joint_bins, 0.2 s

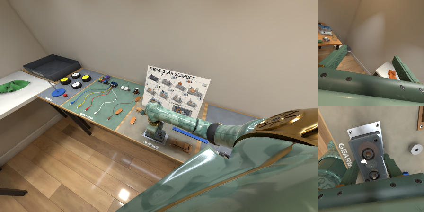R joints 23 26 -39 102 77 -126 -129, 386 -186 42, -1 -1 -100, 57 -82 0, 58. L joints 67 24 43 139 109 121 -59, 222 635 610, 32 95 -7, 91 -28 29, 110. Torso joints 427. Base. Head -31 48. Camera 105 -41 640, 57 -34 -75, -52 -85 0

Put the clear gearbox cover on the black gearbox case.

128 128 128 128 128 128 128 164 128 128 128 128 128 128 128 255 128 128 128 128 128 128
